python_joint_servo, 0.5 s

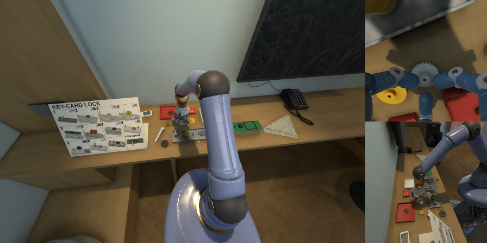R joints -4 41 7 93 -7 46 -25, 564 75 24, 1 -1 -100, 78 63 0, 21, tips 0 -18 132, 16 9 133, -16 9 133. Torso joints 433. Camera 16 142 701, 62 -8 -78, -12 -99 0
arm.servo_j([-0.068, 0.722, 0.122, 1.615, -0.128, 0.808, -0.430])
arm.gripper.move(0.021)
arm.move_thumb(0.000, -0.018, 0.132)
arm.move_index(0.016, 0.009, 0.133)
arm.move_middle(-0.016, 0.009, 0.133)
torso.move(0.433)

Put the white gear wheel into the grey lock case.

arm.servo_j([-0.066, 0.738, 0.120, 1.625, -0.131, 0.777, -0.432])
arm.gripper.move(0.020)
arm.move_middle(-0.016, 0.009, 0.132)
